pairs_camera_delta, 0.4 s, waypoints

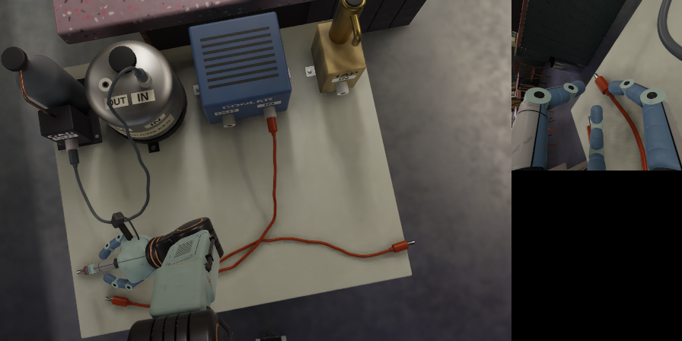R -309 195 1039, -83 26 50, 52 -1 86, 36, tips 0 -26 146, 22 13 146, -23 13 146. Base. Camera 1096, 0 -12 -99

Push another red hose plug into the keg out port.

position x=-24 y=+10 z=+13 rotation rx=+0.0 ry=+0.2 rz=+1.2 grip=-1 thumb thumb_x=+0 thumb_y=+0 thumb_z=+0 index index_x=+0 index_y=+0 index_z=+0 middle middle_x=+0 middle_y=+0 middle_z=+0 | base forward=+0 left=+0 turn_left=+0.0
